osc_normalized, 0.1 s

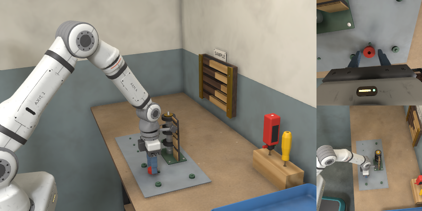R 499 291 855, 0 0 -100, 16 -99 0, 52. Base. Camera 424 -828 1520, 9 93 -35, 99 -12 -5

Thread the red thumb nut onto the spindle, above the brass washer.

[0.001, -0.001, -0.014, 0.000, 0.000, 0.000, 0.06, 0.000, 0.000, 0.000]
